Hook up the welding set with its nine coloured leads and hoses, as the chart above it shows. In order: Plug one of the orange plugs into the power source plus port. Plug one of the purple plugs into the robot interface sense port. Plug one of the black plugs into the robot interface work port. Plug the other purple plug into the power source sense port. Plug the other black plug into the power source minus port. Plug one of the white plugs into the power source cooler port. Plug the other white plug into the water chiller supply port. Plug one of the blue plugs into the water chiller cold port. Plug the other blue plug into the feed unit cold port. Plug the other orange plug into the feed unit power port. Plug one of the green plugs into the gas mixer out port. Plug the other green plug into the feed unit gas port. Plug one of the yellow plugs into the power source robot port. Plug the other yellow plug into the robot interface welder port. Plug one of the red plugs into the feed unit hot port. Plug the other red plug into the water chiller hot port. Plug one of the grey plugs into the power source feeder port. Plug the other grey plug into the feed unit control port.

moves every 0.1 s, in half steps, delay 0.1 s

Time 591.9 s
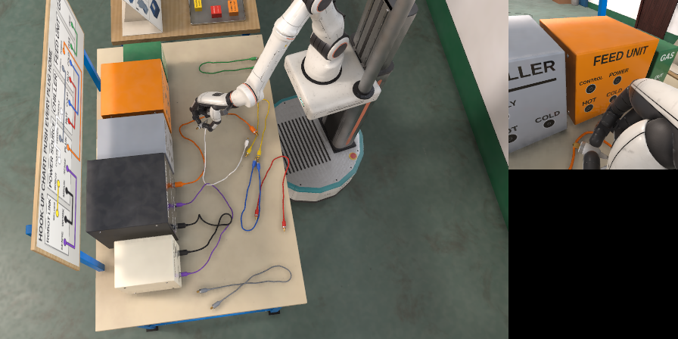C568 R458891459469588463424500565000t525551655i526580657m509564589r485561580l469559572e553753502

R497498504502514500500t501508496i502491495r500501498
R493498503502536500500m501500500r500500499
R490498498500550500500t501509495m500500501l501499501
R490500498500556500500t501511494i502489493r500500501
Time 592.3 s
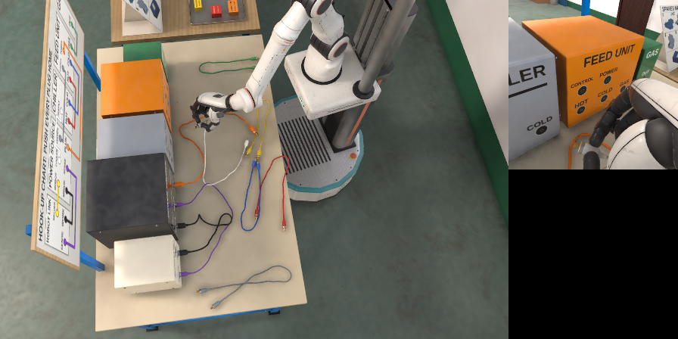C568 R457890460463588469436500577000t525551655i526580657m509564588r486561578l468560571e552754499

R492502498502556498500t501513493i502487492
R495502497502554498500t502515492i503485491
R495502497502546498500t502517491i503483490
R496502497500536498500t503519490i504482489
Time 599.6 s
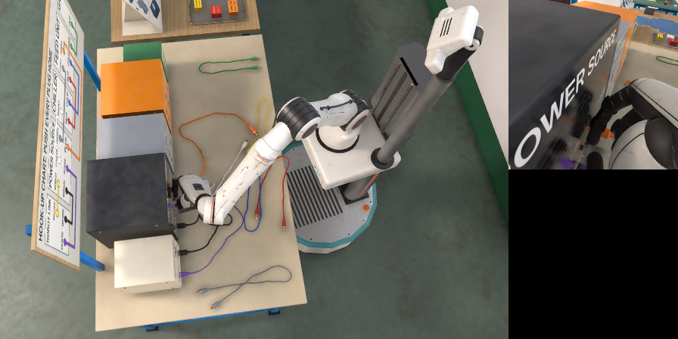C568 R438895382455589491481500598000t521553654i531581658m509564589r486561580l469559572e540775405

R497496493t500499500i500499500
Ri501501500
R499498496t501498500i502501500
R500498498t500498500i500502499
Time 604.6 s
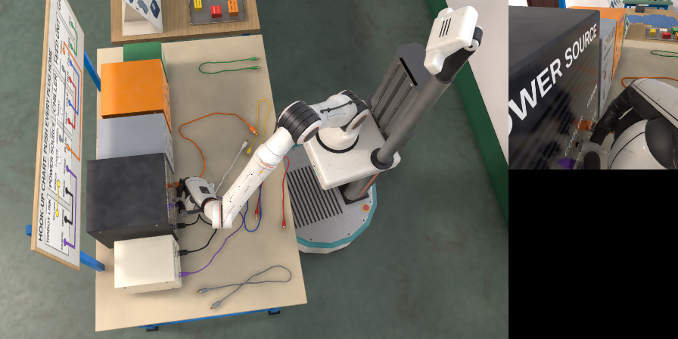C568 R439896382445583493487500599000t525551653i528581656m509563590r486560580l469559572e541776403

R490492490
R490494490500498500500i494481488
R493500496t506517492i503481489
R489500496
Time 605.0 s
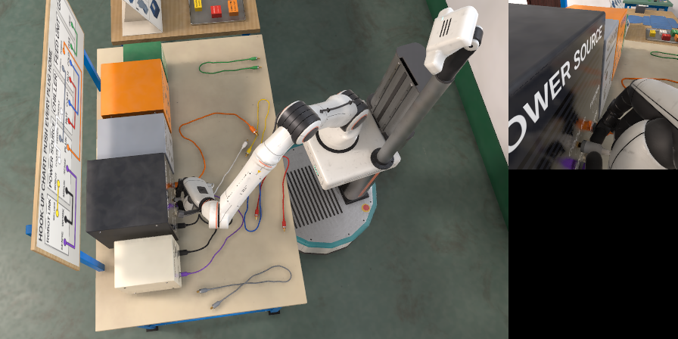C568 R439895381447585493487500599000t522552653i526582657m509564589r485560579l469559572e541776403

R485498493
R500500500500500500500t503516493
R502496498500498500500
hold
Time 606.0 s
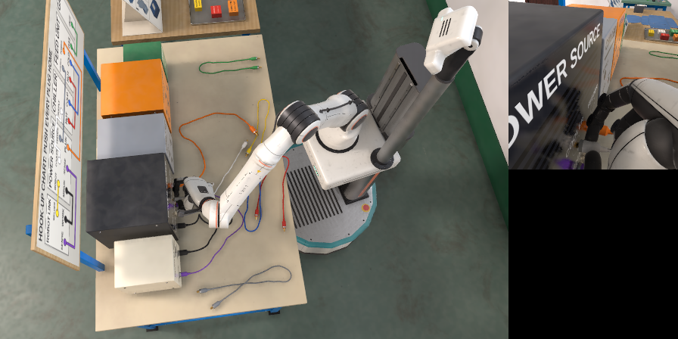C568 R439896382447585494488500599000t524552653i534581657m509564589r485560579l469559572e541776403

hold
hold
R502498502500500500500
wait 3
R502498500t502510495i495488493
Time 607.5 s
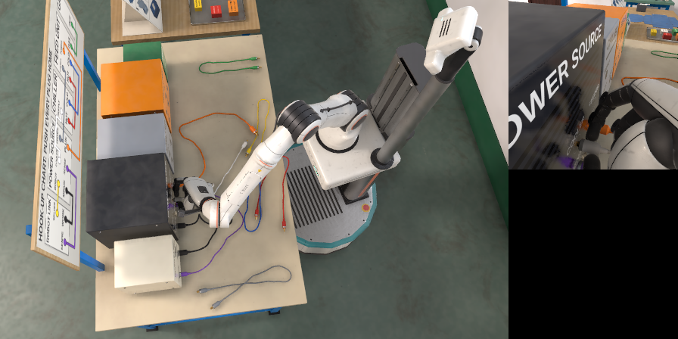C568 R439896381448585492486500599009t524545653i533588657m509563592r486559582l469559573e541776404

Rt500499501i495502500m500500509r500499504l501498508
Ri497499500m500499508r500500503l501499506
Rm500499506r500500503
Ri499499500
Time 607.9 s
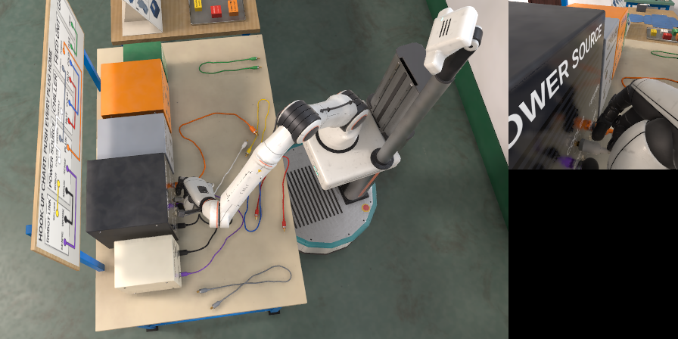C568 R439896381448585493486500599014t524542654i526592656m509562602r486557589l469556582e541776404

R504498503m500500501r500500503
R505494503r500500503
R507486504
R514474503500500498500l500500501
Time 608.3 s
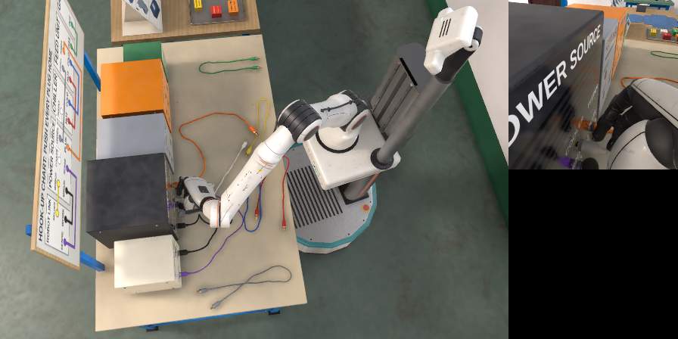C568 R440895381448585493486500599013t524542654i525591656m509562605r486557593l470556584e541775404

R529460506502498490500
R541454508503498486500m500500501
R541462508
R531478506
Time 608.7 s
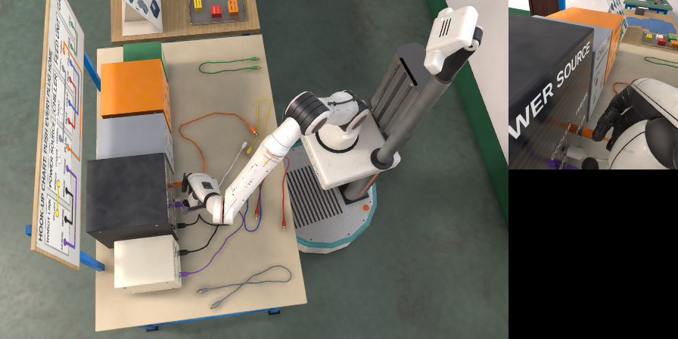C568 R447887382453588493485500599013t524542654i525591656m509561605r486557594l469556585e546770407

R516492503
R505498503
hold
hold
R485508501498500502500
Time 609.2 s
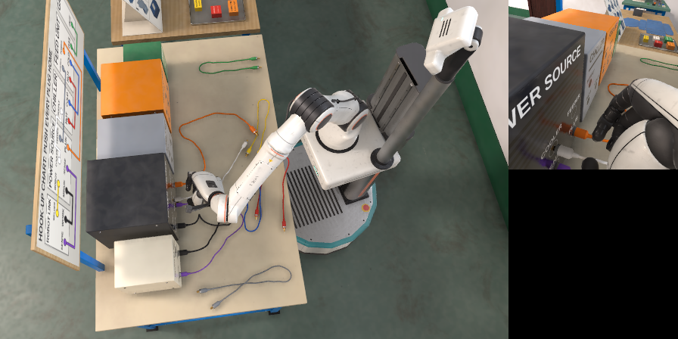C568 R450886382453588493485500599013t524542654i525591656m509561605r486557594l469556585e549767408

R467518500497498505500
R461524500499498506500
R465522499499498506500
R476520499499498506500
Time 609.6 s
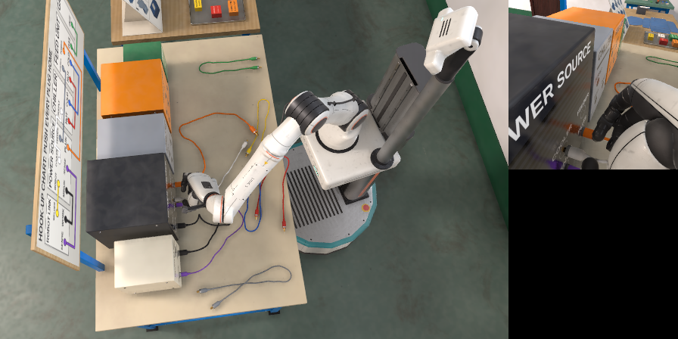C568 R444889382451587492485500599013t524542654i525591656m509561606r486557594l469556585e545770407

R487520502
R494520501
R496520501
R498512502
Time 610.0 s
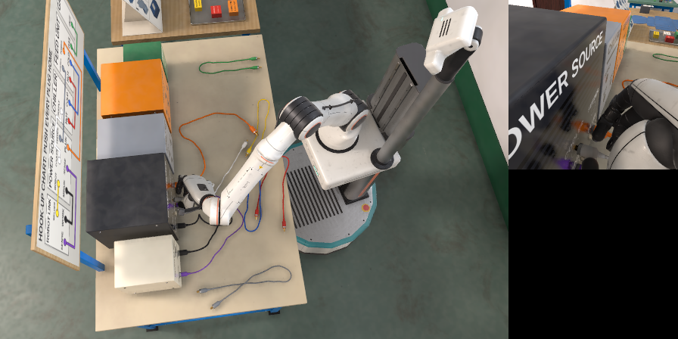C568 R440894382449586491484500599013t524542654i525591656m509561606r486557594l469556585e542774405

hold
hold
Rt501502500i500497500
Rt500504500i500495500
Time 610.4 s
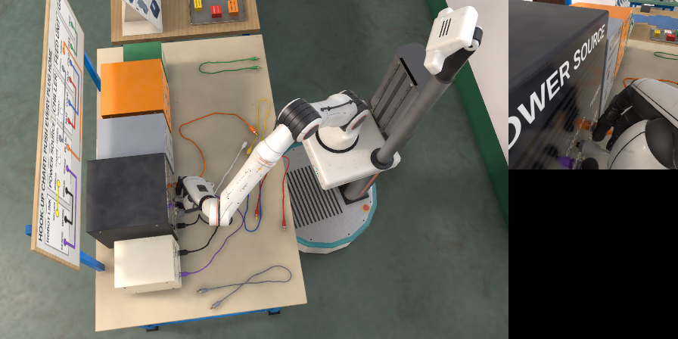C568 R439896382449586491484500599013t524542654i525591656m509561606r486557594l469556585e541775405

Rt500504500i500495500
Rt500503500i500495500
Rt500502500i500496500
Rt500502500
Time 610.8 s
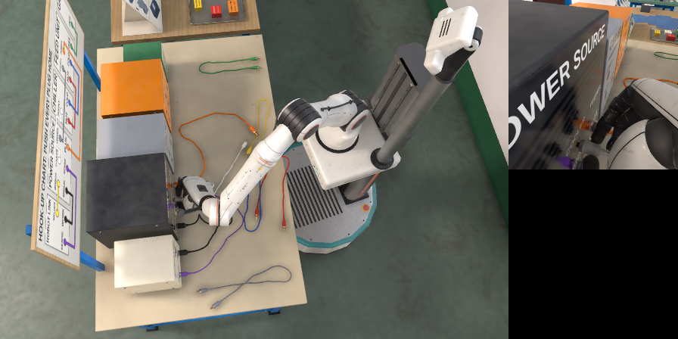C568 R439896382449586491484500599006t524547655i525586657m509561605r486557594l469556585e541775405

Rt500503500
Rt500501499i500497499m499500499r500500499l501500499
Rt501505498i501493497m500500496r500500496l501500496
Rt501507497i502491496m500499495
R502498502t501506497i501494497m500500495r500500496l501501496
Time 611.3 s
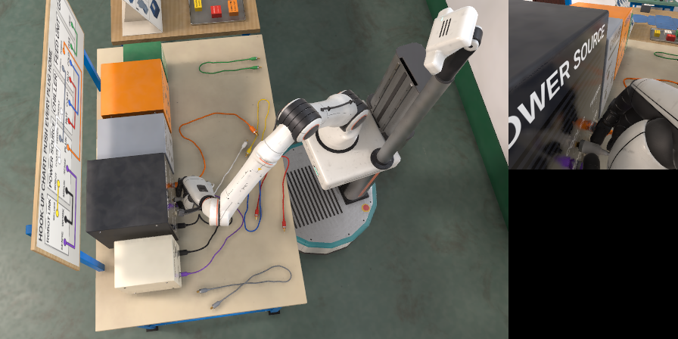C568 R439896382449586491484500599002t524549654i526582656m509561603r486557592l470556583e541775405

Rt501505498i501495498m500500495r500500496l501501496
Rt501506498i501494498m500500495r500500496
Rt501511496i502489495m500500496r500501496l500501497
Rt502515493i503485492m500500496r500501496l500501497
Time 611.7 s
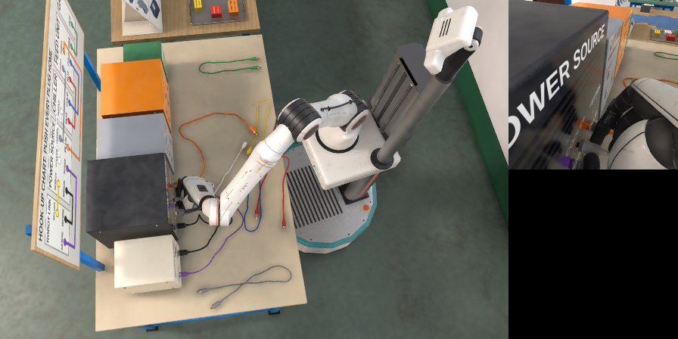C568 R439896382449586491484500599001t525549654i526582656m509561596r486557587l470557578e541775405

Rm500500496r500501496l500501497
Rt502516493i503485492m500501496r500501496l500501497
Rm500501497l500501497
Rm500502498r499502498
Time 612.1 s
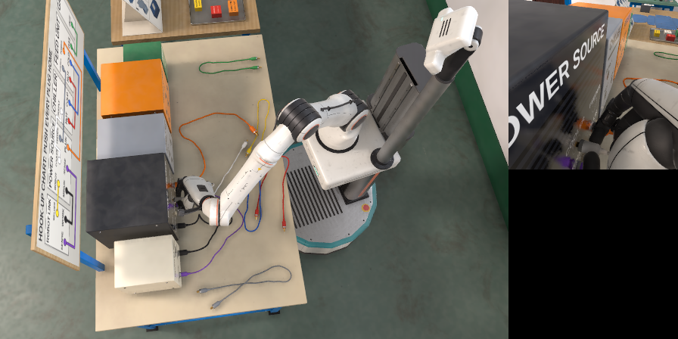C568 R439896382449586491484500599000t525550654i527581656m509562591r486558582l469558574e541775405

Rt502517492i502483491m500502498
R498496500500502500500t502518491i502481490r499502499
R495496497500502502500r500502499
R491496494
R489496492500502502500i502481489
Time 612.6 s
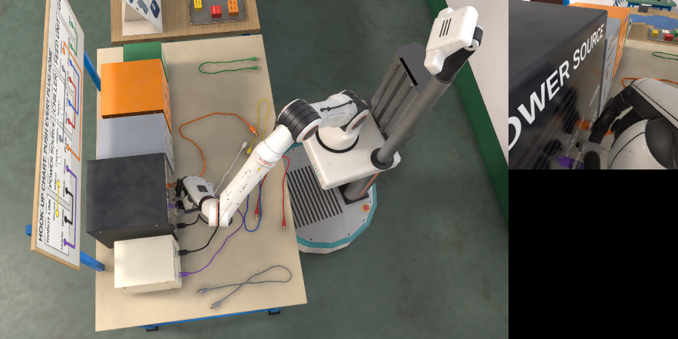C568 R439896382449586492485500599000t525551654i528581656m509564589r486560580l469559573e541776404

R487496491
R485496491500500502500
hold
R489496494
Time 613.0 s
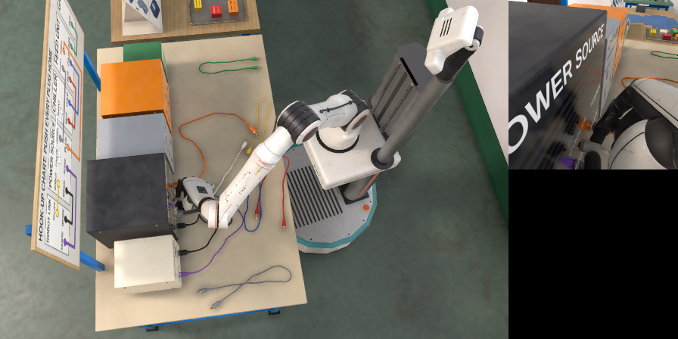C568 R438896381448585493487500599000t524551653i526582656m509564589r486561580l469559573e540777403

hold
hold
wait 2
R489496494
R489496492
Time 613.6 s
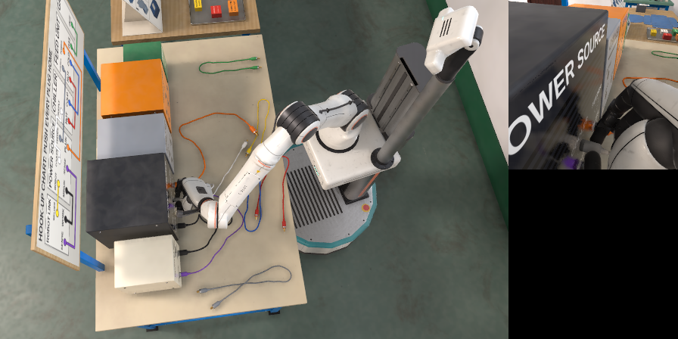C568 R438896381447585493487500599000t524551653i526582656m509564589r486561580l469559573e540777403

R490494490
hold
R489492492
R489490494
R489492496
R488494498
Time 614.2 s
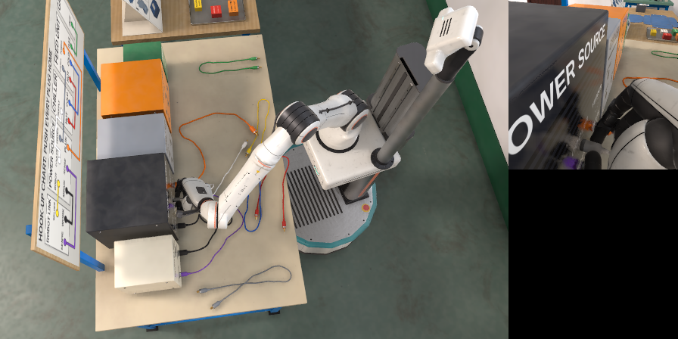C568 R438896381447585493487500599000t524552653i526582656m509564589r486561580l469559573e540777403

R488496500
R488498498
R489498496
R489496494
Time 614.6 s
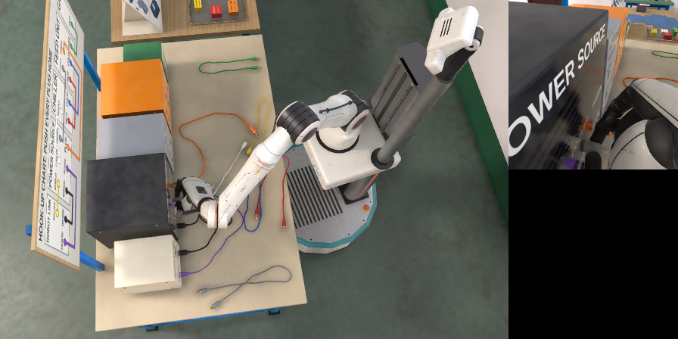C568 R438896381447585493487500599000t523552653i526582656m509564589r486561580l469559573e540777403

R489494492
hold
hold
R498496498500500500500t502509497i502489496
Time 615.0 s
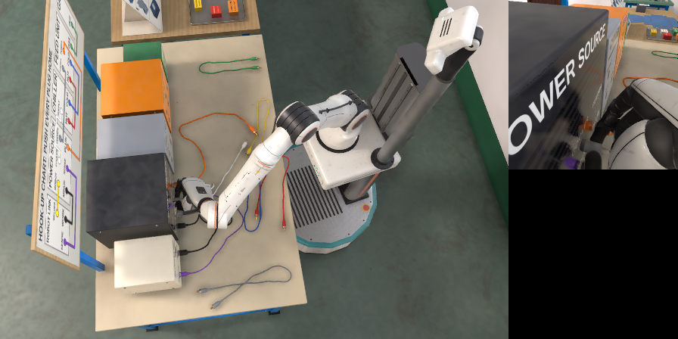C568 R438896381447585493487500599000t523552653i526582656m509564589r486561580l469559573e540777403

R497494495t500501500i500499500
Rt500499500i500501500
Rt500498499i500501499
R498496498t500497500i500500499
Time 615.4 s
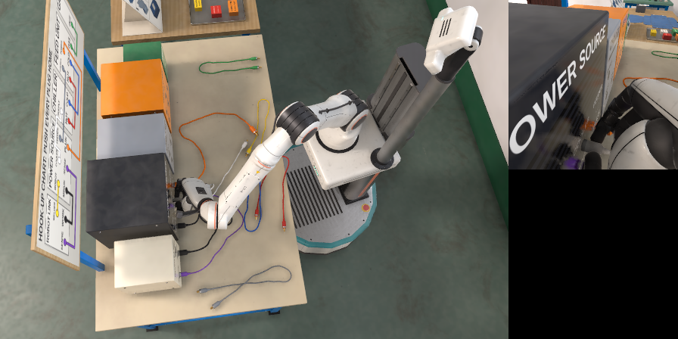C568 R437896380447585493487500599002t523551653i525585658m509564589r486561580l469559573e540777403

R502494500t500497500i500500499
R506488501t500494501i499505499m500498506r500499502l500499502
R514480503498500498500t501494501i500506499m500499508r500497509l501497508
R533466509500500492500m500499508r500499507l500499506
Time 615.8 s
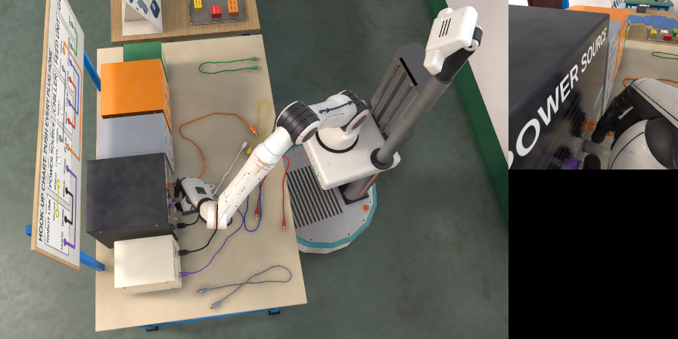C568 R438894380447585493487500599008t523546653i525589656m509563592r486560581l469558574e540777403

R548454514503498486500i500501500m500500509r500499504l500499503
R550458514502498488500m500499508r500500503l500500502
R539474510501500494500
R521490506r500500503l501500502
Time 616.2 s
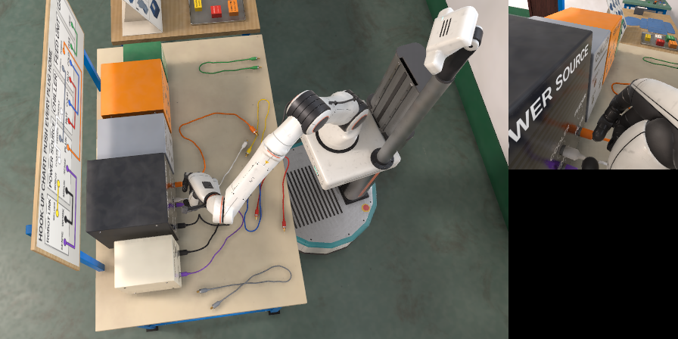C568 R447886382453588493486501599013t524543654i525592656m509562603r486558588l469556580e547769407

Rm500500501r500500503l501500502
R502500502r500500503l501500502
Rl500500502
R505496503t500496500i499503500r500499502l500500502
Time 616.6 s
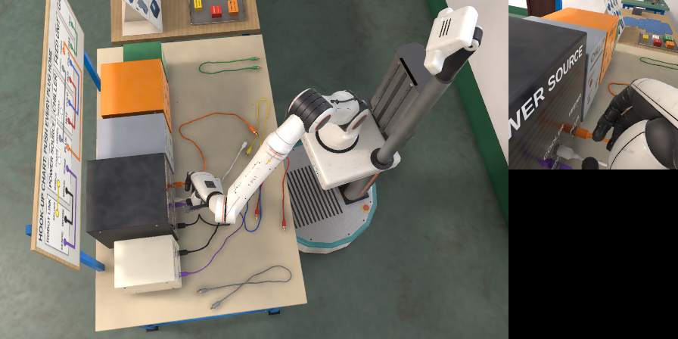C568 R449886382454588493486500599012t524543654i525592656m509562605r486558592l470556582e548767408

R519486506t499490501i499508500l500499502
R533474509t497486507i497513507l501499501
R537468507t495486515i497516517l501499501
R533474507t498485520i498515520
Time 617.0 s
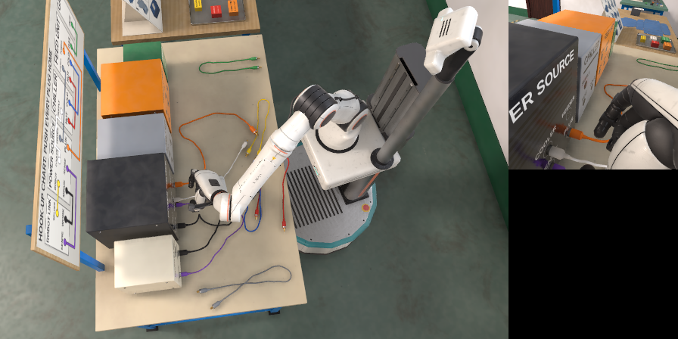C568 R453882383454588493486500599029t522531659i522602661m509562605r486557594l470556584e551765409

R520486504t502487514i500509512
R505494503t502492507i501507505
Ri500504501
Rt501498501
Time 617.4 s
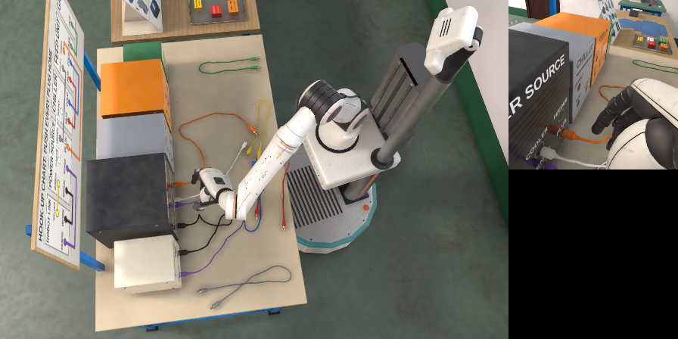C568 R457880383454588493486500599051t523517676i522617678m509562605r486557594l470555585e555762411

Rt502497500
Rt499498500 B495496500
Rt498499500 B484487500
B472476500
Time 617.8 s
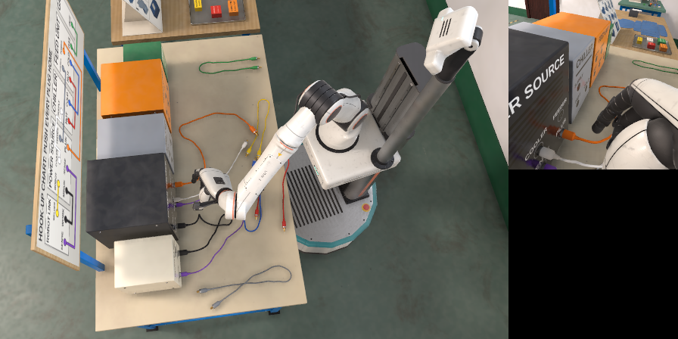C568 R457880384454589494486500599054t523514677i521618678m509562605r486557594l470555585e555762412

B463469500
B459466500
B460466499
B466471499
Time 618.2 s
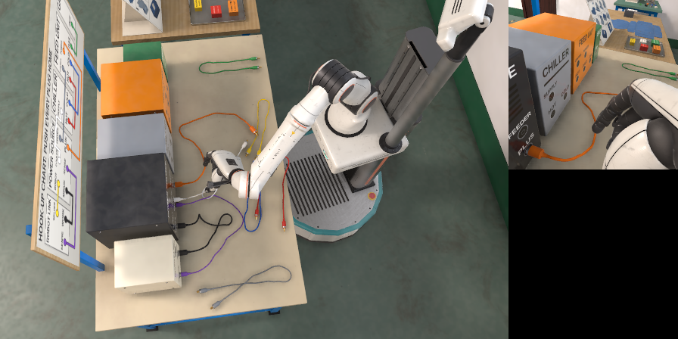C568 R469879403454588493486500599055t522514677i521618678m509562605r486557594l470555585e565762429

B475479500
B488489500
hold
hold
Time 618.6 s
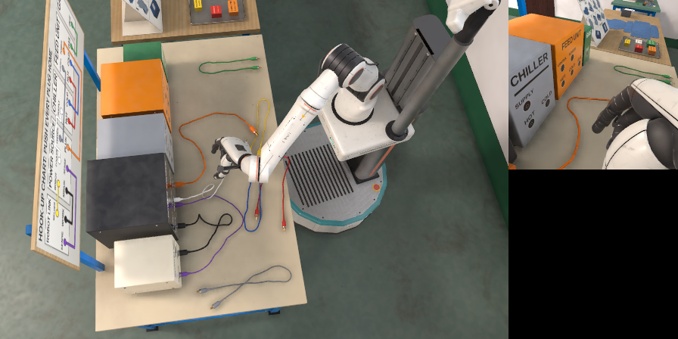C568 R475879414454588493486501599054t522514677i521618678m509562605r486557594l470555585e572762441

hold
hold
R513508529
R522520553500496500500
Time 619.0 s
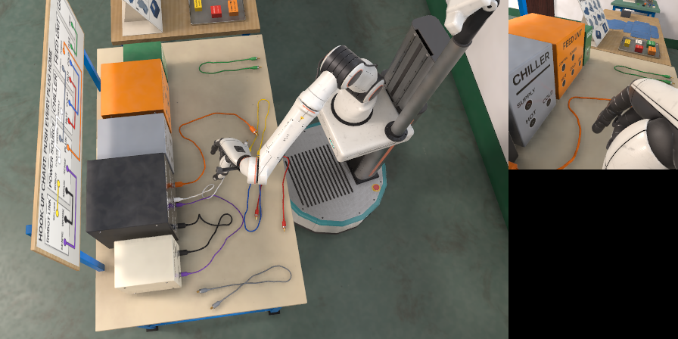C568 R474880413454588493486500599055t522514677i521618678m509562605r486557594l470555585e572762441

R524524566498482500500
R521520559498464500500
R515516550498450500500
R509510536498444500500
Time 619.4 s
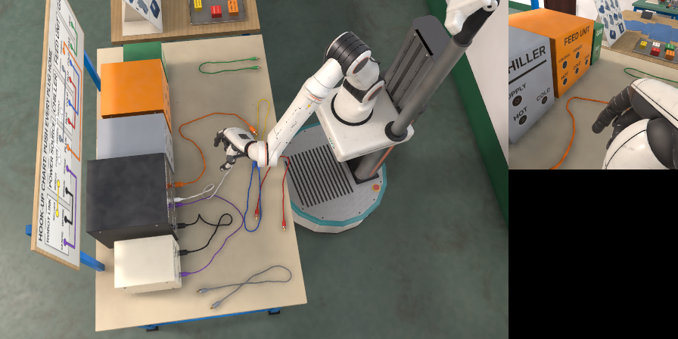C568 R478885425456588484468501595055t521514677i521618678m509562605r486557594l470555585e576757449

R509506528498446500500
R507506524498448500500
R504504519498454500500
R503502515498462500500
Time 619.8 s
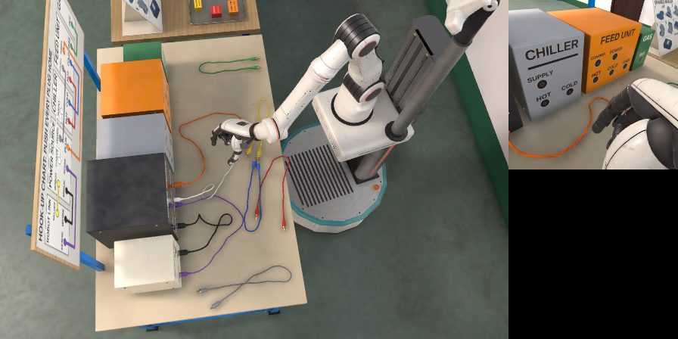C568 R480887430467589467433502574055t521514677i521618678m509562605r486557594l470555585e582751460

R504502513498466500500
R502502513498470500500
R500500510498474500500
R500500508498476500500
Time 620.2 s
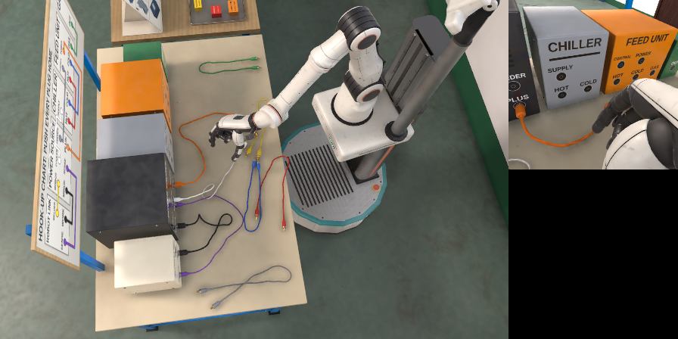C568 R481888432477589460417504555055t521514677i521618678m509562605r486557594l470555585e583750465

R500500508498478502500
R500500508498482502500
R501500506498484500500
R501500504498482500500
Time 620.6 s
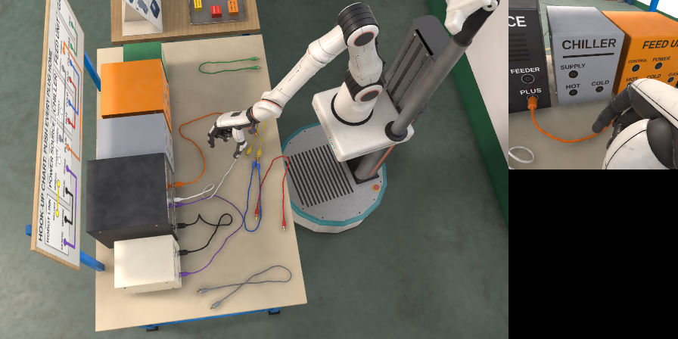C568 R482889433484588456409504542055t521514677i521618678m509562605r486557594l470555585e583750468

R501500504500482500500
R501500506500482500500
R501500504498482500500
R501502506498480500500
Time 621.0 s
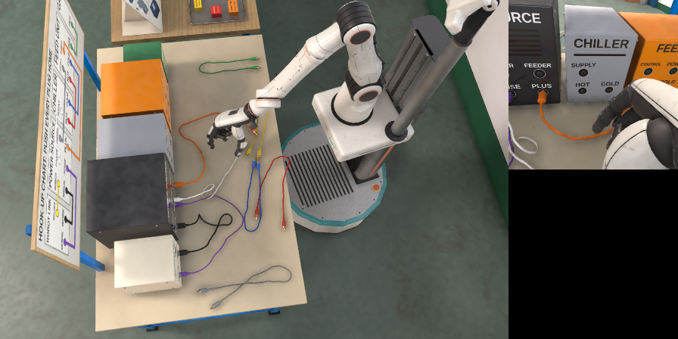C568 R482889434490588454404504529055t521514677i521618678m509562605r486557594l470555585e581750470

R501502506498478500500
R503502507498476498500
R503502505498476498500
R503502507500470500500
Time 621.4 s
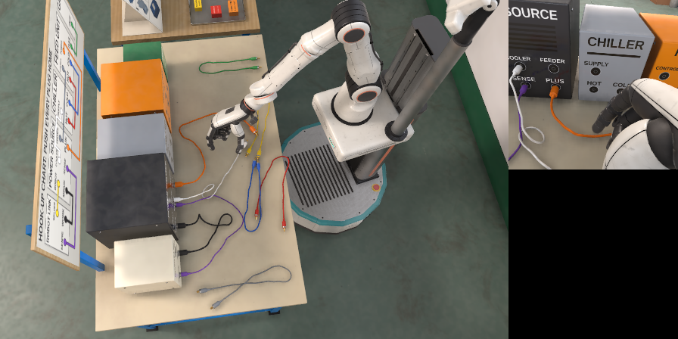C568 R482890435497588453401505515055t522514677i521618678m509562605r486557594l470555585e578751473

R502504509500464500500
R502506511498456498500
R502506513498448498500
R501508515501442496500
